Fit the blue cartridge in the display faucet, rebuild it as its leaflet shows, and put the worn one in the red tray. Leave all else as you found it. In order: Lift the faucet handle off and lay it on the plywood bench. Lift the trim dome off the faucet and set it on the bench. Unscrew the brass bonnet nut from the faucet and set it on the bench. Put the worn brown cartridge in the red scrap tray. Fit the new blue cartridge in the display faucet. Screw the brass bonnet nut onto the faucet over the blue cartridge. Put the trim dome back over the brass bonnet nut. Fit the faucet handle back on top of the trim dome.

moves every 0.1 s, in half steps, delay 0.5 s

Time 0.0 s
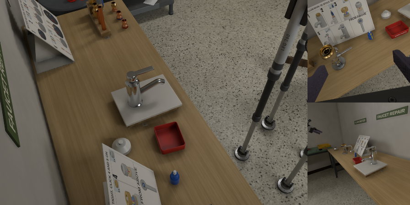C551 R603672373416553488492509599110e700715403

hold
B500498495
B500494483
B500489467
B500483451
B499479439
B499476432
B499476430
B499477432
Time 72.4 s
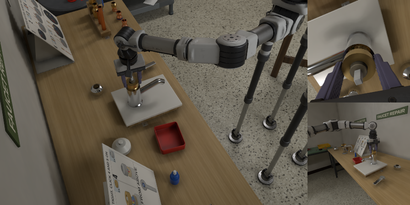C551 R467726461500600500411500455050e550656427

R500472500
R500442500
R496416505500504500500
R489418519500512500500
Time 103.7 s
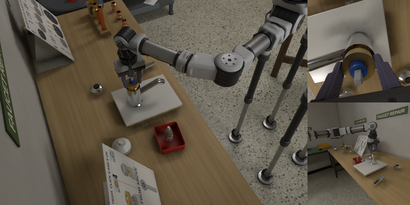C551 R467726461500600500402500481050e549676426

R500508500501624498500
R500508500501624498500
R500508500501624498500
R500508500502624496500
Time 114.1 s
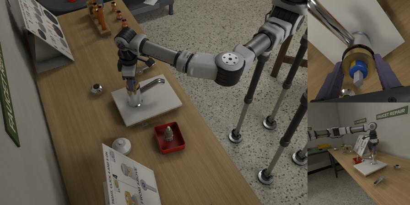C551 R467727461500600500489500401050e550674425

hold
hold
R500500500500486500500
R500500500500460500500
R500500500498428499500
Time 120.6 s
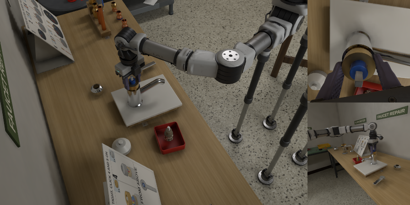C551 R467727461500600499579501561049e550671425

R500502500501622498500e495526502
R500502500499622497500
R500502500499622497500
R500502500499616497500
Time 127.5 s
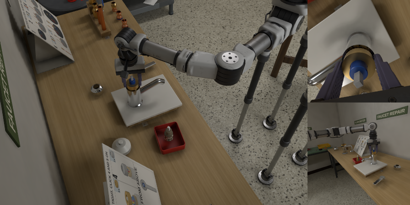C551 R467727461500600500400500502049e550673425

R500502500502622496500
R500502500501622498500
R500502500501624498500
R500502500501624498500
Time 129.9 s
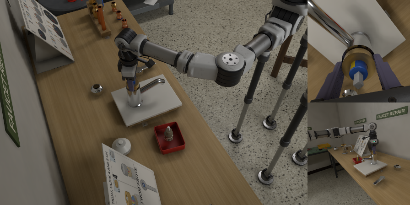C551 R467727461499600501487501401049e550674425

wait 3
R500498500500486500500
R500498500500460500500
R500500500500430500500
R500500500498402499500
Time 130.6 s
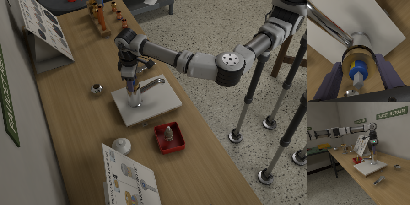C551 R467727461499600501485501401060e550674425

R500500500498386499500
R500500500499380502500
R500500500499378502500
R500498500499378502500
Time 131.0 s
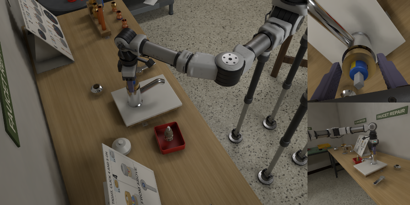C551 R467727461500600500497500400060e550674425

R498498499500378500500
R500500500500378500500
R500500500500378500500
R500500500499378502500
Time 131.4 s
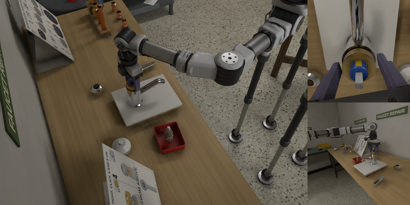C551 R467728461500600500565500424060e550674425

R500500500499376502500
R500500500500376500500
R500500500500378500500
R500500500498378499500
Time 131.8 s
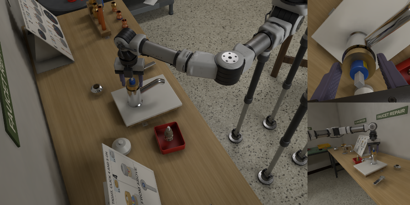C551 R467727461500600500600500500060e550673425

R500500500498378499500
R500500500499378502500
R500500500499378502500
R500500500499376502500
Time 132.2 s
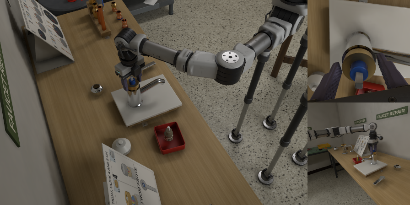C551 R467727461500600500565500576060e550673425

R500500500500376500500
R500500500500378500500
R500500500500378500500
R500500500498378499500
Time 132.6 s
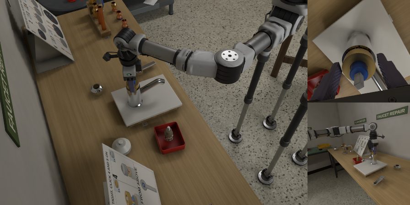C551 R467727461500600500486500599060e550672425

R500500500498378499500
R500500500497380501500
R500500500499392502500
R500500500500412500500
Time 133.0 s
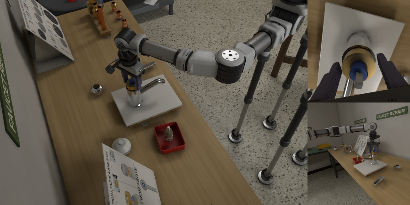C551 R467727461500600500416500554060e550671425

R500500500500442500460
R500500500500472500460
R500500500500492500460
hold
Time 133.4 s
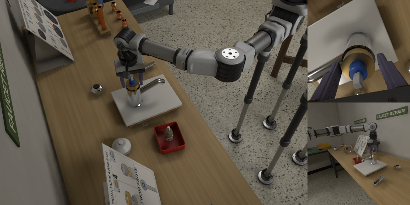C551 R467727461500600500407500463060e550669425

R500500500500500500490
R500500500500500500490
R500500500500500500490
hold
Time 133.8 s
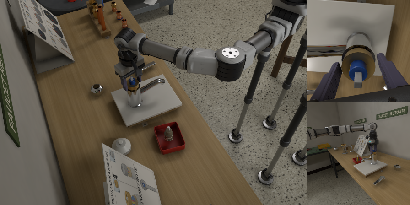C551 R467727461500600500425500434052e550669425

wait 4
R500500500500526500500
R500500500500554500500
R500500500500584500500
R500500500500604500500
R500500500501614498500
R500500500501618498500
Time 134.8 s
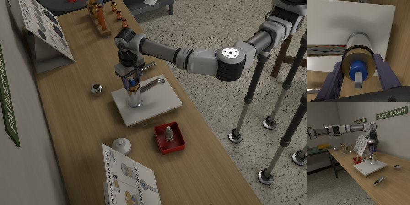C551 R467727461500600500425500433049e550669425

R500500500501620498500
R500500500501620498500
R500502500501618498500e500510500
R500502500501618498500
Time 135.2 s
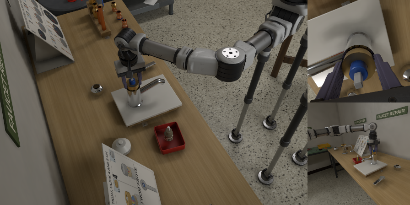C551 R467727461500600500401500490049e550669425

R500502500501618498500
R500502500501616498500
R500502500499598497500
R500502500499578497500
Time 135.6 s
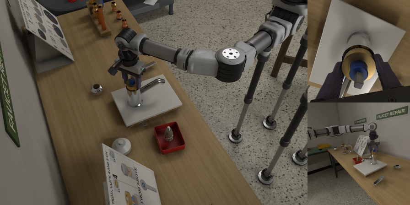C551 R467727461499600500419500558049e550670425

R500502500501560498500
R500502500500546500500
R500502500500540500500
R500502500500538500500
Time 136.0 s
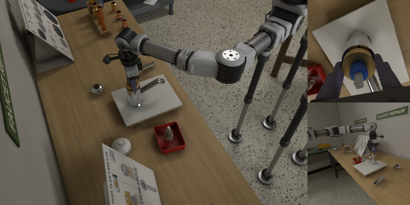C551 R467727461499600500487500599049e550671425

R500502500500538500500
R500502500500538500500
R500502500500540500500
R500502500501538498500
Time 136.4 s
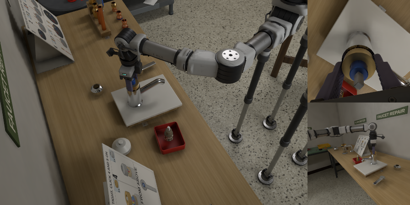C551 R467727461500600500532500595049e550671425

R499500502501526498500
hold
R500500500500508500500
hold
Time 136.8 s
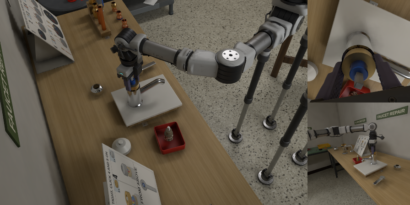C551 R467728461500600500555500583050e550671425

hold
R500500500500506500521
hold
hold
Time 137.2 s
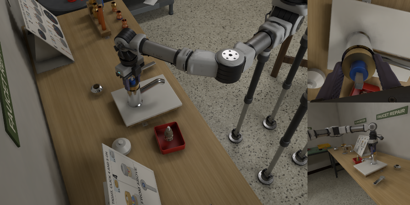C551 R467728461500600500567500574049e550671425

hold
hold
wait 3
R497478501499498502500
R491458505497492503500e495486507
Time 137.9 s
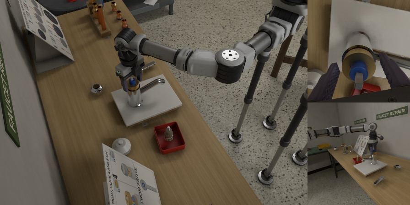C551 R467728461500600500568500573070e550671425

R471466522488470517500e484482517
R449496537481448529504
R436524546479436539500
R433536547483434543506
R435542548487436549500
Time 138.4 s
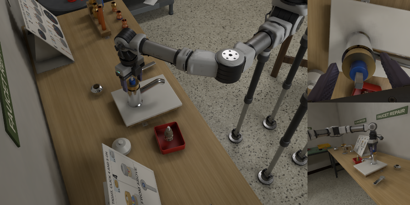C551 R467726461500600500569500573070e550670425

R435542548488436552500
R435542548494438554500
R437542549497442557504
R438542547499446561500
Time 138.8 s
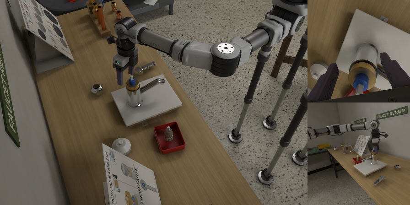C551 R458724467485598487542519589070e546668430

R437542549503448563500
R436548546507452564500
R440554541508458560500
R456556525505472544500
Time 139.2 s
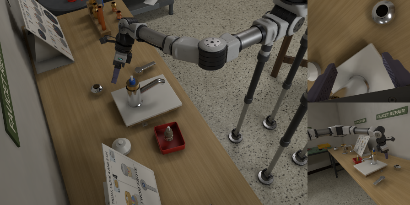C551 R445732477463587468491531595076e538671441

R473550508502486525500
R488532497e495516522
hold
R498500499501500503500
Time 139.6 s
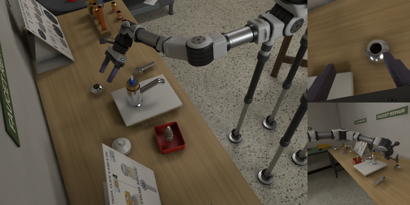C551 R432741486445569452447515583080e530681456

hold
R500500500500500500500
R493510495
R483528484
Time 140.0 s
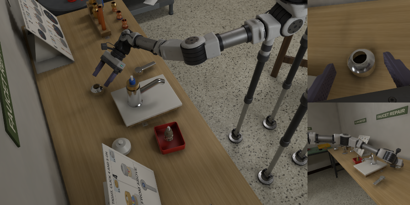C551 R425750489439558446434501575080e528690466

R474546475e498520523
R472550475e495514531
R478538481e493510530
R489518491e498506514
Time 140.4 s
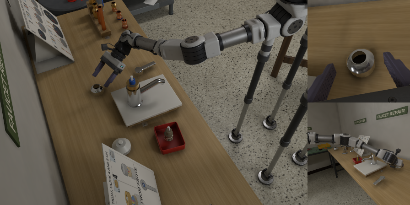C551 R425750489438557446434500575080e528690466

hold
R500500500
R500500500500500500460
R500500500500500500460
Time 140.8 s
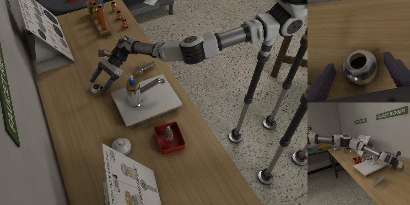C551 R420759485438557446434500575080e527693472

R500500500500500500460
hold
R500500500500500500460
R502500501500500500490
R502500501500500500490
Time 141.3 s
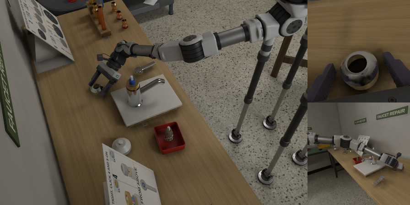C551 R419760484438557446434500575080e527694472

R500500500500500500490
hold
hold
hold
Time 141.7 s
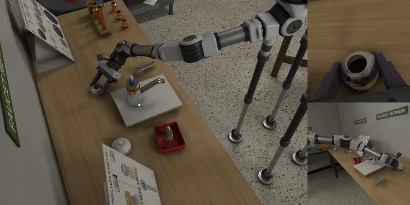C551 R419760484438557446434500575057e527694472

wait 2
R500474500
R501446498
R508414492500502500500
R521402487501504498500
R538394478501506498500
R553396469503508499500
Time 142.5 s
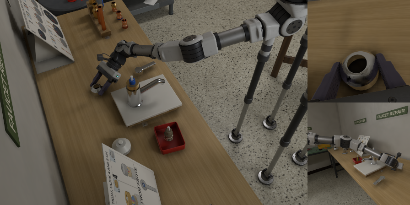C551 R419760484438557446434500575057e527694472

R564396463502510501500
R570398461500510500500
R572400460501512498500e559422410
R574404456501512498500e568422414
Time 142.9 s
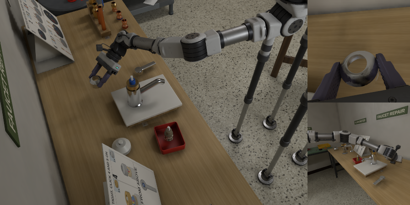C551 R422743482437558448436500577057e528684464

R580412452500514500500e578428416
R587424451500514500500
R595448448502516501500
R595476448502514501500
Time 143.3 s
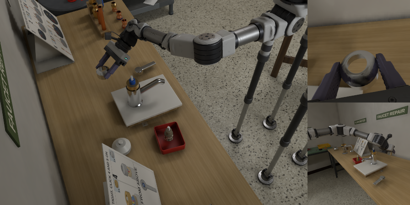C551 R436722475434558452442500581057e536669444

R570510461499510502500
R537532479500506500500
R513532495500504500500
hold
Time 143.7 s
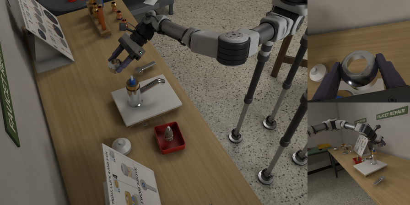C551 R453706466429558459450500587057e551655427

R500502500500500500500
hold
R500502500
hold
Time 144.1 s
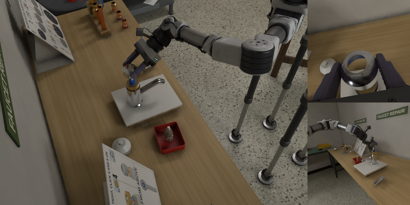C551 R465708459426558464456500590057e566653415

hold
hold
hold
R503520499
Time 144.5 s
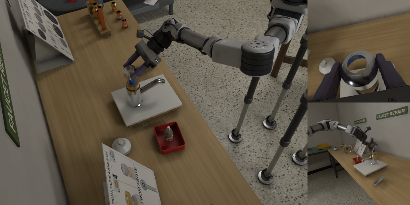C551 R465709459426557464456500590057e566654415

R502538501e494516499
R500552500e488524501
R499552502e488526501
R500548500
R500542500
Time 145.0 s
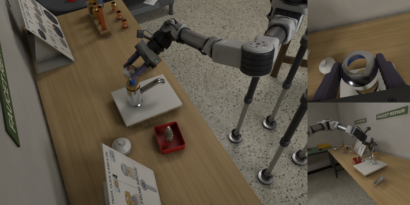C551 R465709459426557464456500590057e566654415

R500536500
R502532501
R500518500
R500508500
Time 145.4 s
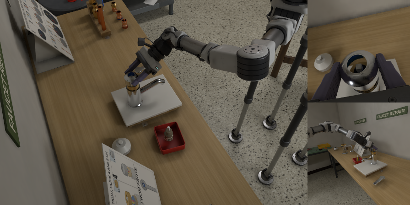C551 R465720459426557464456500590057e565659415

hold
hold
R500516500
R500522500
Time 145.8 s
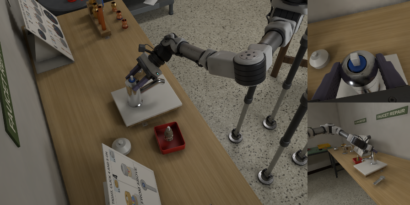C551 R465726459426557464456500590057e563664415

R500530500
R500534500
R500536500
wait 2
R500524500
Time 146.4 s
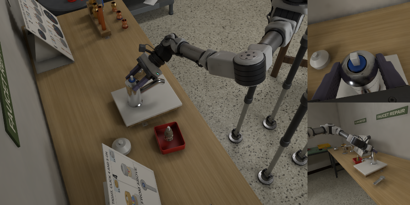C551 R465726459426556464456500590057e563665415

R500516500
R500506500e503490499
R500498500e502484501
hold
